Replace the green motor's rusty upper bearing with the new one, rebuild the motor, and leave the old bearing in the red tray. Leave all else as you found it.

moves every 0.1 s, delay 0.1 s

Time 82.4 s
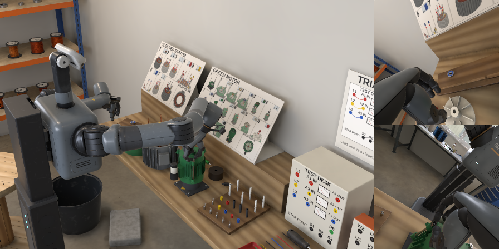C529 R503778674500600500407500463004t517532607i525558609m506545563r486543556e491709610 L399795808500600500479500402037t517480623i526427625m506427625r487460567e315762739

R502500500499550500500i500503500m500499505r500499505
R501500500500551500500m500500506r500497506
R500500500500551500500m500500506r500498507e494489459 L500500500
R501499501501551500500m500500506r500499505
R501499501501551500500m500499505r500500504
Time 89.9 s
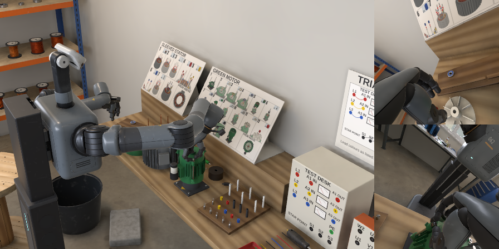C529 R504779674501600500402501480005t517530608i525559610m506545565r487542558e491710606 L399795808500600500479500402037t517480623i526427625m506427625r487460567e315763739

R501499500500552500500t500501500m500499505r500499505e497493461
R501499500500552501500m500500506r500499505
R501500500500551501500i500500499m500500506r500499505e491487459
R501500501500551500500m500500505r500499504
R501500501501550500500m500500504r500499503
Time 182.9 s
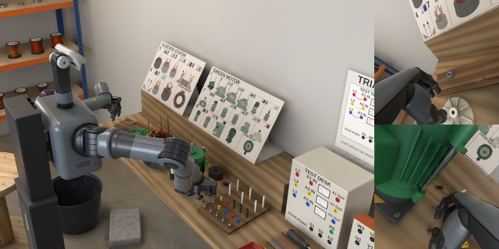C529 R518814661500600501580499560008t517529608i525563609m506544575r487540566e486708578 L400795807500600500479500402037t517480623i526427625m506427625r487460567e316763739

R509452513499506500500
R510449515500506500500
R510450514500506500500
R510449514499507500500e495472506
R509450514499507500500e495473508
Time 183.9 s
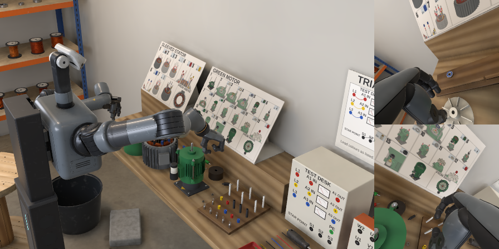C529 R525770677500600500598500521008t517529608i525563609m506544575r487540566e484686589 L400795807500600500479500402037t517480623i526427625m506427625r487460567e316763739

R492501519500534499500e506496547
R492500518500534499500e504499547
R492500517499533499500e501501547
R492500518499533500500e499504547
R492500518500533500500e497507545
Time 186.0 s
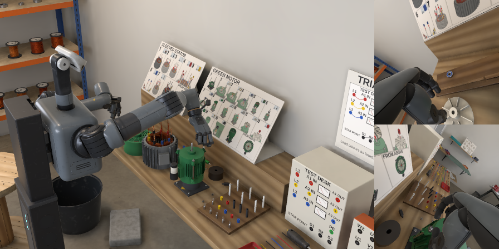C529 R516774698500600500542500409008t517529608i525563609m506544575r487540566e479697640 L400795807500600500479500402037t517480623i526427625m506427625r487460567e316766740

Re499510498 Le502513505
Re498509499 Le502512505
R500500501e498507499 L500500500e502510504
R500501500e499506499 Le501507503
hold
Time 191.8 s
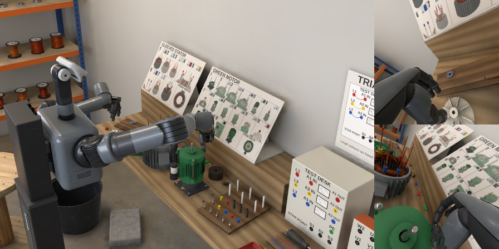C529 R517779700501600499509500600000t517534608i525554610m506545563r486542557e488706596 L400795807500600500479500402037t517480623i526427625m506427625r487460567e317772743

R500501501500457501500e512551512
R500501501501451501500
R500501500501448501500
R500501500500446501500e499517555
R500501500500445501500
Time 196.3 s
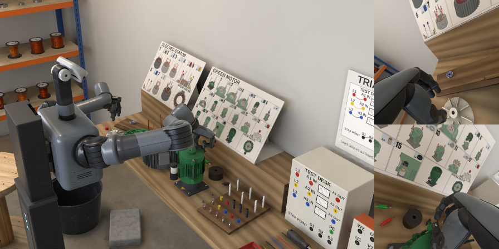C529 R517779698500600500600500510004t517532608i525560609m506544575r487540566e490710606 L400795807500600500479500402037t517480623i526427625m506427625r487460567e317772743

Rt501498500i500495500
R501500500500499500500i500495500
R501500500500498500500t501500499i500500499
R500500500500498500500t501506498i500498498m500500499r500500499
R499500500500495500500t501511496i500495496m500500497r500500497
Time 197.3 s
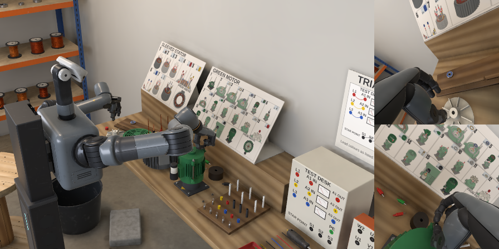C529 R517779699500600499575501567000t516535608i525555609m506544570r487540562e488710594 L400795807500600500479500402037t517480623i526427625m506427625r487460567e317772743

R501501501501460500500m500500497
R501501501501463500500m500500497r500501497
R501501501500464500500e501501505
R501501501500464500500m500500497r500501498
R500501501500463501500
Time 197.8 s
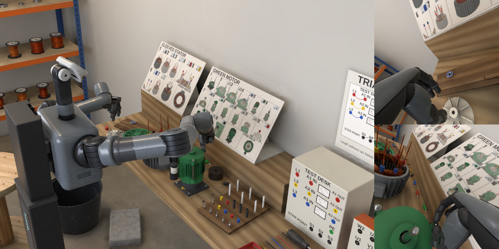C529 R517779699501600500518500598000t517535608i525555609m506544566r487541558e488709593 L400795807500600500479500402037t517480623i526427625m506427625r487460567e317772743

R499501502500458501500e507523520
R499501502500454501500m500501499r500501499
R499500501501450501500
R499500501501448501500e501519549
R498500501500448501500
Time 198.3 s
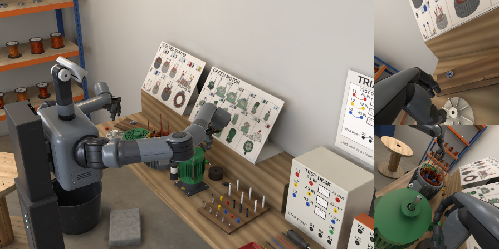C529 R517779699501600500435500576000t517535608i525555609m506545563r486543557e491722611 L400795807500600500479500402037t517480623i526427625m506427625r487460567e317772743

R498500501500447500500
R498500500500447500500
R498500500499451501500e475502565
R498500500499469501500 Le500500500
R499500500499488500500
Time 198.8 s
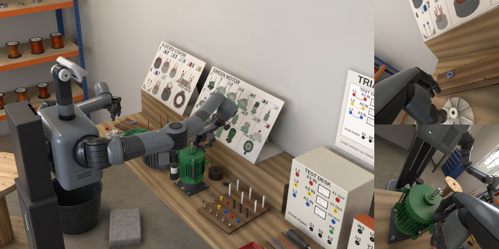C529 R516779699500600500400500495000t517535608i525555609m506545563r486543557e483725640 L400794807500600500479500402037t517480623i526427625m506427625r487460567e317771742

R499500500
hold
Rt502508496i500492495
Rt501503499i500497499
R499500500500501500500t500499500i500501500
R500500500500502500500i500502500
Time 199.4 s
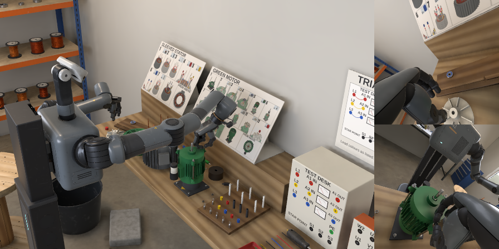C529 R516779699500600500400500491000t517534608i525555609m506545563r486543557e483726640 L400795807500600500479500402037t517480623i526427625m506427625r487460567e317772743

R500501500500502500500t500498500i500503500
R500501500500502500500t500497500i500503500
R500500500500505500500t500496500i500503500
R501500501500522500500e512495473
R502500501500541500500t500499500i500503500m500499504r500499503 Le500499500
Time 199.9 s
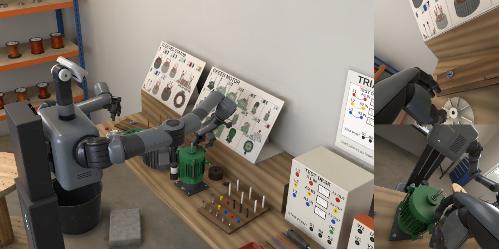C529 R516779700500600500400500500004t517531608i525559609m506545563r486543557e485725635 L400795807500600500479500402037t517480623i526427625m506427625r487460567e317771742

R502499499500551500500t500501500m500499507r500499505e519492438
R501500498500553500500m500498507r500500506
R501498500501553500500m500500506r500499506
R501500500501552500500m500500505r500499505e501481448
R501500500501550500500
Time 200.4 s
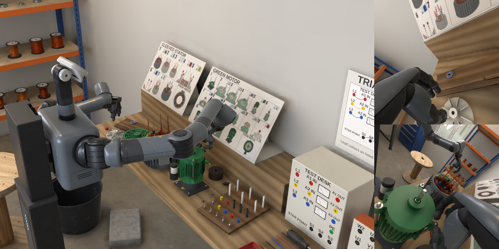C529 R517779700500600499440501580005t517531608i525561609m506543572r487541564e491719605 L400795807500600500479500402037t517480623i526427625m506427625r487460567e317772743

R501500499501547500500r500499502
R501500499501543499500e491469477
R501499499500538499500
R501499499500535500500
R501500499501534500500
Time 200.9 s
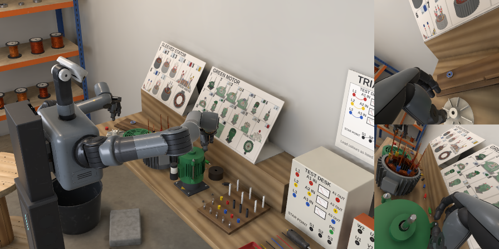C529 R517779699500600499515501599005t517531608i525561609m506543574r487540567e487705595 L400795807500600500479500402037t517480623i526427625m506427625r487460567e317772743

R500500499501534499500e499499496
R499500499500535499500e504515496
R501500499500540500500
R501500499501547500500
R499500500500551499500
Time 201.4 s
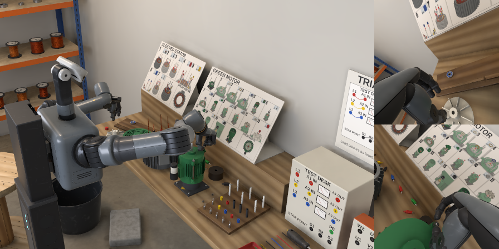C529 R518779698499600499574501567005t517531608i525561609m506543574r487540567e488708596 L400795807500600500479500402037t517480623i526427625m506427625r487460567e317772743

R499499500500552499500
R500499499500540499500
R500500499499519499500
hold
hold
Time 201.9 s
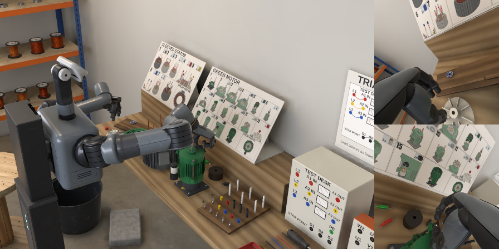C529 R517779698501600500600499509005t517531608i525561609m506543574r487540567e489709607 L400795807500600500479500402037t517480623i526427625m506427625r487460567e317772743

hold
R500500500500499501500t500505500i499495500
hold
R500500500500498500500t500502500
Rt501499499i500495500
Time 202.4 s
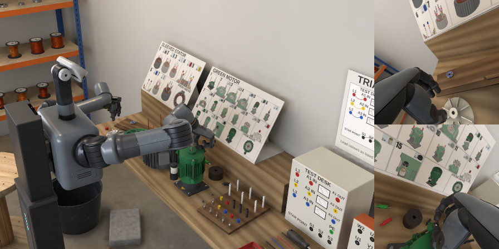C529 R517779698500600500599500510000t517534608i525557609m506543574r487540567e489709606 L400795807500600500479500402037t517480623i526427625m506427625r487460567e317772743

R501501500500498500500i500495500
Rt500500499i500500499
R500500500500498500500t501506498i500498498m500500499r500500499
R499500500500495500500t501510496i500495496m500500497r500500497
R500500501500478500500t502512495i500492495e499498483
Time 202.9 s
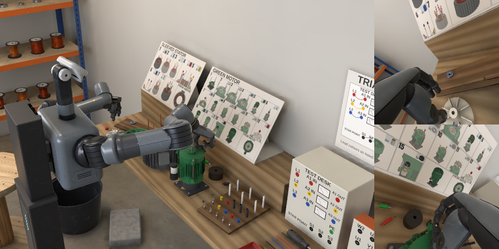C529 R517779698500600500599500514000t517533607i525554608m506543574r487540566e489709605 L400795807500600500479500402037t517480623i526427625m506427625r487460567e317772743

R501500501500459501500t501507498i500494497m500500497r500500497
R501500501501450501500t502505498i500495497m500500497r500500497
R501500501501449500500t502506497i500494496m500500497r500500497e496498475
R501500501501454500500t502508497i500493496m500500497r500500497e495490487
R500500501501461500500t501509496i499492495m500500497r500500497
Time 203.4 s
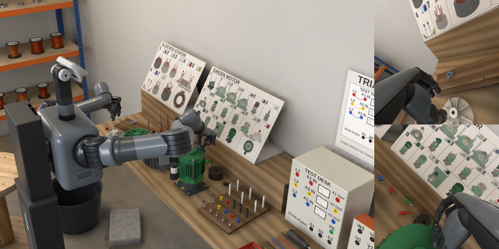C529 R517779699500600500562500579000t517534607i525555609m506543569r487540561e488708593 L400795807500600500479500402037t517480623i526427625m506427625r487460567e317772743

R500500501500464500500t501510496i499491494m500500497
R501500501500465500500m500500497r500501498
R501500501500465500500t502511496i499490494e504509509
R500500501500464501500m500501498r500501499
R500500502500459501500
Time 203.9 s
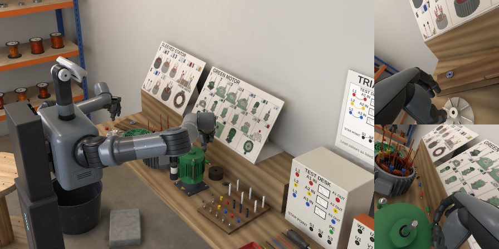C529 R517779699501600499500501600000t517535607i525555609m506544565r487541558e489711596 L400795807500600500479500402037t517480623i526427625m506427625r487460567e317772743

R499500502500454501500m500501499r500501499e507525528
R499500502501450501500
R499500501500448501500
R498500501500448501500e496516556
R498500501500448501500
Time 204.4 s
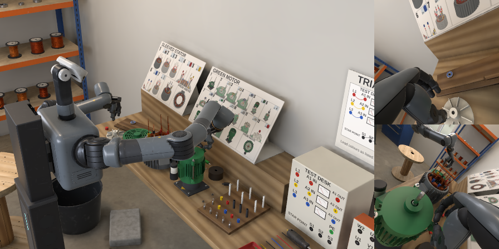C529 R516779699501600500423500564000t517535608i525555609m506545564r487542557e491723616 L400795807500600500479500402037t517480623i526427625m506427625r487460567e317772743

R498500500500447500500
R498500500499450500500
R498500500499467500500
R498500500499487500500
hold
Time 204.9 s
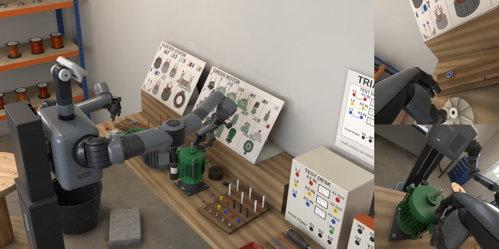C529 R516779699500600501400500492000t517535608i525555609m506545564r487542557e483726640 L400795807500600500479500402037t517480623i526427625m506427625r487460567e317772743

hold
Rt502508496i500491494r500501500
R499500501499501500500t501503499i500496498
R499500501500502500500t500499500i500501500r500499500
R499500500500502500500r500499500
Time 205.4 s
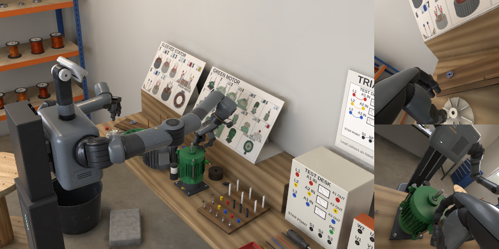C529 R516779699500600500400500492000t517535608i525555609m506545564r486543557e483726640 L400795807500600500479500402037t517480623i526427625m506427625r487460567e317772743

Rt500498500i500503500
R500500500500505500500t500497500i500503500e503496495
R501500501500523500500t500496500i500504500e511495473
R501500500500541500500t500496500
R502500499500551500500t500499500i500503500m500499504r500499503e520494439
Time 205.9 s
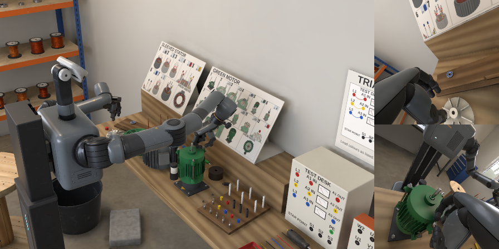C529 R516779700501600500401501515005t517531608i525559609m506545564r487542557e488724629 L400795808500600500479500402037t517480623i526427625m506427625r487460567e317772743

R502499499500553500500t500501500m500500506r500499505
R501499500500552500500m500500506r500498506e506485443
R501500500501552500500t501502500m500500506r500499506
R501499500501551500500m500500505r500500505
R502499499501547500500m500500504e493472468
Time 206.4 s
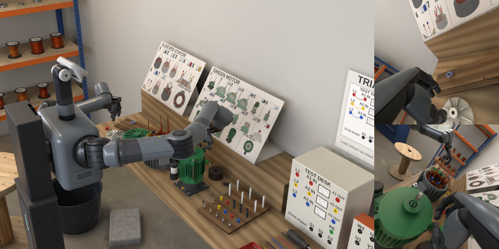C529 R517779700501600499448501585005t517531608i525561609m506544570r487540563e491718605 L400795807500600500479500402037t517480623i526427625m506427625r487460567e317772743

R501500499501543500500m500500502
R501500499501537499500e490467489
R500499500500534499500
R500499500500533499500
R500500499501533500500e499500495
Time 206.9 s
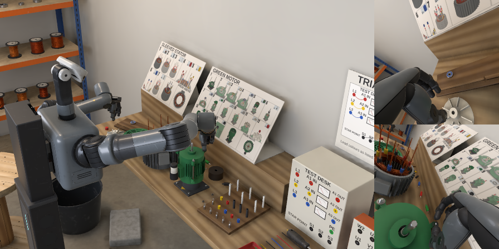C529 R517779699500600499526501596004t517532608i525561609m506544574r487540566e486701595 L400795807500600500479500402037t517480623i526427625m506427625r487460567e317772743

R500500499501533500500e504516492
R501500499500538500500e507522499
R501500499500545500500
R500500499500550499500e504503525
R499499500500552499500
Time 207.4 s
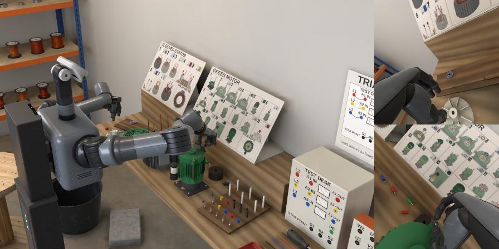C529 R517779698499600500584501555004t517532608i525561609m506544574r487540566e488708598 L400795807500600500479500402037t517480623i526427625m506427625r487460567e317772743

R499499500500543499500
R499500499499523499500
hold
hold
R500500500
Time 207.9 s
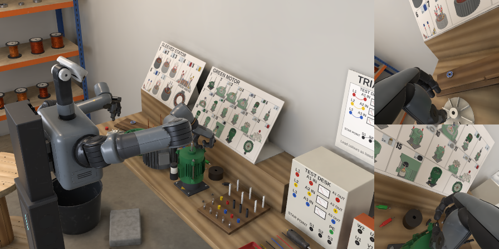C529 R517779698500600500600500509004t517532608i525561609m506544574r487540566e489708607 L400795807500600500479500402037t517480623i526427625m506427625r487460567e317772743

Rt500505500i500495500m500500501
R500500501500499500500
Rt500499500i500495500
R501500499500498501500t500498499i499495499
R501500499500498501500i499495499
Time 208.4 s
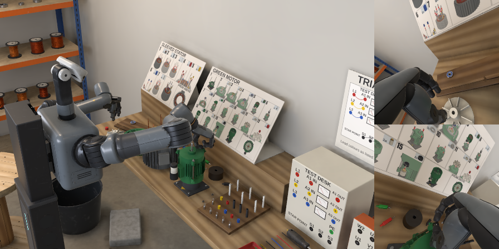C529 R517779698500600500599500510001t517533608i525556609m506544575r487540566e489708607 L400795807500600500479500402037t517480623i526427625m506427625r487460567e317772743

R501500500500498500500t501504498i500497498m500500499
Rt501507497i500496497m500500497r500500497
R499500499500499500500t501509497i500495496
R500500500500489500500t501505499i500497498m500500497r500500497e499497491
R501501501500469500500i500496498m500500497r500500497
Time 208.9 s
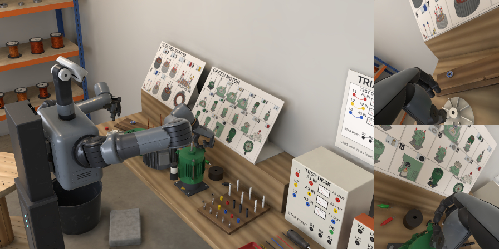C529 R517779698500600500599500513000t517534607i525555609m506544573r487540564e489708606 L400795807500600500479500402037t517480623i526427625m506427625r487460567e317772743

R501501501500454501500t501505498i500495497m500500497r500500497
R501501501501449501500t501507498i499494497m500500497r500500497e497501470
R501501501501451500500t501508497i499493496m500500497r500500497
R500501501501457500500i499492496m500500497e496491490
R501501501500463500500t502509496i499491494m500500497r500501498
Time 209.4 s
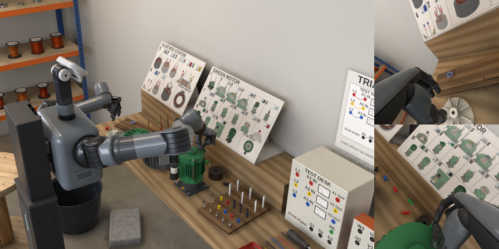C529 R517779699500600500556500583000t517534607i525555609m506544568r487540559e487706593 L400795807500600500479500402037t517480623i526427625m506427625r487460567e317772743

R501501501500465500500t502510496i499490494m500500497r500501498
R501501501500466501500m500500497e505517503
R501501501500466501500m500501498r500501499
R500501501500463501500
R500500501501457501500
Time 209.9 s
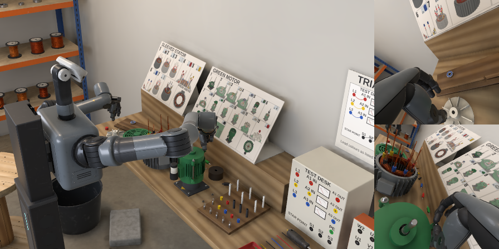C529 R517779699501600499496501600000t517534607i525554609m506545564r487542557e489713596 L400795807500600500479500402037t517480623i526427625m506427625r487460567e317772743

R499500501501453501500
R499500501501449501500e504521543
R499500501500448501500
R499500501500448500500
R499500501500448500500
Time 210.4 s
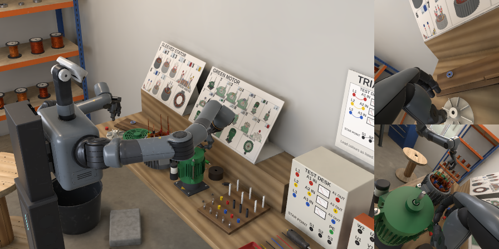C529 R516779699500600500419500559000t517535607i525555609m506545564r487542557e490724618 L400795807500600500479500402037t517480623i526427625m506427625r487460567e317772743

R499500500500447500500e481504567
R498500500499454501500
R498500501499473500500
hold
R499500500
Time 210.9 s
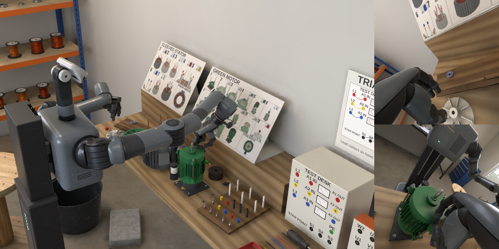C529 R516778699500600501400500492000t517535608i525555609m506545564r487542557e483726639 L400795807500600500479500402037t517480623i526427625m506427625r487460567e317773743

Ri499490493r500501499
Rt502506498i500494496
Rt501501499i500498499r500499500
R499500501500501500500t500499500i500501500r500499501
R499500501500502500500t500498500i500502500
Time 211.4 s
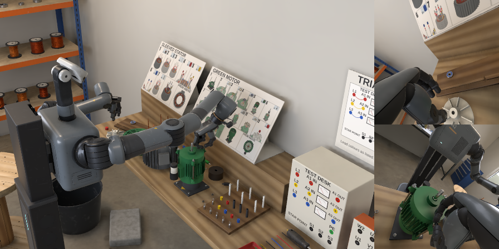C529 R516778699500600500400500492000t517534607i525555609m506545564r487542557e483726640 L400795807500600500479500402037t517480623i526427625m506427625r487460567e317773743

Rt500498500i500503500
R500501500499502500500t500497500i500503500
R501501500500508500500t500496500i500504500
R501500500500526500500
R502499500500542500500t500499500i500503500m500499503r500499502e519495448
